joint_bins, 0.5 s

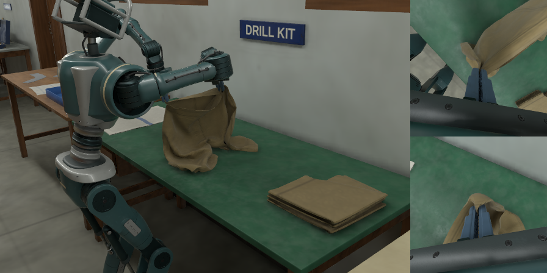R joints 101 22 -98 85 -101 56 -151, 603 -4 1065, 51 32 -80, 62 -78 9, 4. L joints 128 18 -104 125 109 -65 146, 309 -4 1072, 16 -12 -98, 69 -69 20, 3. Torso joints 413. Base. Camera -541 -1436 1519, 55 76 -35, 80 -60 -4

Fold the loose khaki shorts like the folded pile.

118 105 116 112 119 115 137 0 115 144 107 143 111 133 123 3 127 128 128 128
